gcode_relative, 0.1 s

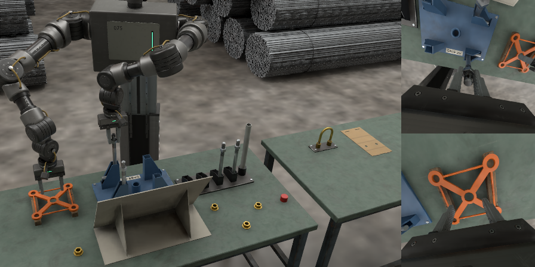R 508 -305 89, 0 0 -100, 33 -94 0, 64. L 379 -69 247, -1 0 -100, 34 -94 0, 24. Base. Camera 1850 148 1230, -84 8 -54, 5 100 7

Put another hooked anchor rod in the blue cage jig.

T2 G91 G1 X-0.6 Y0.3 Z-11.1 A0.0 B0.0 C0.0 S0.0
